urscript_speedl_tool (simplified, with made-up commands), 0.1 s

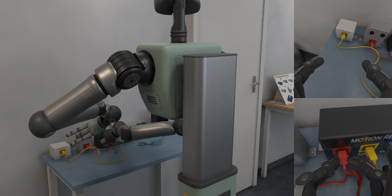R -239 598 1676, -38 58 72, 86 -8 51, 9, tips 0 -13 143, 23 78 145, 0 14 146, -23 83 143. L -306 466 1408, -64 58 50, 62 2 78, 71, tips 0 45 145, 23 -102 129, 0 -43 147, -23 -103 129. Base. Camera 1423, 0 20 98, 100 1 0

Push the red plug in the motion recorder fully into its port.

right: speedl(in_tool([-0.020, 0.002, -0.020, 0.00, 0.00, 0.00]), a=5)
right: rq_move(255)
right: set_thumb([0.000, 0.000, 0.000])
right: set_index([0.000, 0.000, 0.000])
right: set_middle([0.000, 0.000, 0.000])
right: set_ring([0.000, 0.000, 0.000])
left: speedl(in_tool([0.000, 0.000, 0.004, 0.00, 0.00, 0.00]), a=5)
left: rq_move(112)
left: set_thumb([0.000, 0.000, 0.000])
left: set_index([0.000, 0.000, 0.000])
left: set_middle([0.000, 0.000, 0.000])
left: set_ring([0.000, 0.000, 0.000])
set_base([0.000, 0.000, 0.00])
